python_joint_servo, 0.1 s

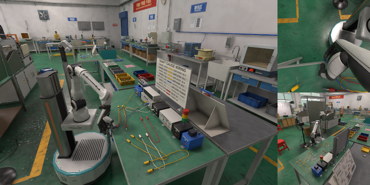R joints 40 3 111 -31 71 145, 430 -385 826, 54 -36 -76, -77 15 -62, 13, tips 24 42 155, 25 91 157, 9 62 106, -14 57 94, -30 55 84. Torso joints 295. Base. Camera 606 -1226 1554, 4 91 -42, 100 -4 0
arm.servo_j([0.707, 0.055, 1.939, -0.545, 1.235, 2.533])
arm.gripper.move(0.013)
arm.move_thumb(0.024, 0.042, 0.155)
arm.move_index(0.025, 0.091, 0.157)
arm.move_middle(0.009, 0.062, 0.106)
arm.move_ring(-0.014, 0.057, 0.094)
arm.move_little(-0.030, 0.055, 0.084)
torso.move(0.295)
base.move(0.000, 0.000, 0.000)

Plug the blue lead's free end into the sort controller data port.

arm.servo_j([0.735, 0.013, 1.970, -0.502, 1.200, 2.489])
arm.move_thumb(0.024, 0.043, 0.154)
arm.move_index(0.024, 0.091, 0.156)
arm.move_little(-0.030, 0.056, 0.084)
